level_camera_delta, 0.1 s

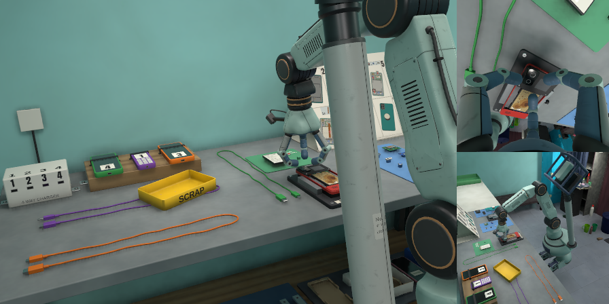R 176 389 1042, 9 99 4, 92 -10 37, 38, tips 0 -27 132, 23 14 132, -23 14 132. Base. Camera 440, -2 32 95, 100 6 0

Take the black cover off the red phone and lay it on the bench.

R500510501500500500501i500500500m500500500 B500500500
